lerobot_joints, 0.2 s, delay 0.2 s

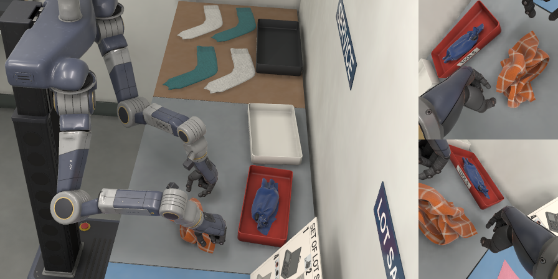R joints 80 40 -67 87 59 -70 -35, 486 -376 864, 2 1 -100, 91 41 2, 14, tips 15 26 124, 16 67 125, 6 44 74, -10 40 66, -21 39 60. L joints -54 45 12 60 -17 -94 37, 425 -167 858, -40 4 -91, -91 8 40, 14, tips 15 -26 125, 15 -67 126, 6 -43 74, -10 -40 66, -22 -39 59. Torso joints 605. Base. Camera 508 -1518 2175, -3 78 -63, 100 7 4
{"right_j1.pos": 80.2, "right_j2.pos": 40.3, "right_j3.pos": -67.4, "right_j4.pos": 87.0, "right_j5.pos": 59.0, "right_j6.pos": -69.8, "right_j7.pos": -35.5, "right_grip.pos": 15, "right_thumb_x.pos": 14.9, "right_thumb_y.pos": 26.5, "right_thumb_z.pos": 124.0, "right_index_x.pos": 15.5, "right_index_y.pos": 67.4, "right_index_z.pos": 125.4, "right_middle_x.pos": 6.4, "right_middle_y.pos": 43.5, "right_middle_z.pos": 74.3, "right_ring_x.pos": -9.9, "right_ring_y.pos": 40.4, "right_ring_z.pos": 66.3, "right_little_x.pos": -20.8, "right_little_y.pos": 39.0, "right_little_z.pos": 59.7, "left_j1.pos": -53.9, "left_j2.pos": 45.5, "left_j3.pos": 11.6, "left_j4.pos": 59.7, "left_j5.pos": -16.9, "left_j6.pos": -94.0, "left_j7.pos": 37.3, "left_grip.pos": 14, "left_thumb_x.pos": 15.1, "left_thumb_y.pos": -26.5, "left_thumb_z.pos": 124.5, "left_index_x.pos": 15.3, "left_index_y.pos": -67.2, "left_index_z.pos": 125.9, "left_middle_x.pos": 6.5, "left_middle_y.pos": -43.2, "left_middle_z.pos": 74.1, "left_ring_x.pos": -9.9, "left_ring_y.pos": -40.3, "left_ring_z.pos": 66.1, "left_little_x.pos": -21.6, "left_little_y.pos": -39.0, "left_little_z.pos": 59.4, "t1.pos": 604.7, "forward.pos": 0.0, "left.pos": 0.0, "turn_left.pos": 0.0}

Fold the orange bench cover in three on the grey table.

{"right_j1.pos": 80.2, "right_j2.pos": 40.3, "right_j3.pos": -67.3, "right_j4.pos": 87.0, "right_j5.pos": 59.1, "right_j6.pos": -69.8, "right_j7.pos": -35.5, "right_grip.pos": 15, "right_thumb_x.pos": 15.0, "right_thumb_y.pos": 26.4, "right_thumb_z.pos": 123.9, "right_index_x.pos": 15.3, "right_index_y.pos": 67.4, "right_index_z.pos": 125.4, "right_middle_x.pos": 5.5, "right_middle_y.pos": 43.6, "right_middle_z.pos": 74.5, "right_ring_x.pos": -10.0, "right_ring_y.pos": 40.4, "right_ring_z.pos": 65.9, "right_little_x.pos": -21.2, "right_little_y.pos": 39.0, "right_little_z.pos": 59.9, "left_j1.pos": -54.6, "left_j2.pos": 47.3, "left_j3.pos": 11.4, "left_j4.pos": 56.0, "left_j5.pos": -16.9, "left_j6.pos": -92.4, "left_j7.pos": 38.7, "left_grip.pos": 14, "left_thumb_x.pos": 15.1, "left_thumb_y.pos": -26.7, "left_thumb_z.pos": 124.9, "left_index_x.pos": 15.2, "left_index_y.pos": -67.0, "left_index_z.pos": 125.9, "left_middle_x.pos": 6.4, "left_middle_y.pos": -44.1, "left_middle_z.pos": 73.9, "left_ring_x.pos": -9.9, "left_ring_y.pos": -40.3, "left_ring_z.pos": 66.5, "left_little_x.pos": -21.2, "left_little_y.pos": -38.4, "left_little_z.pos": 59.5, "t1.pos": 604.7, "forward.pos": -0.1, "left.pos": 0.0, "turn_left.pos": 0.0}
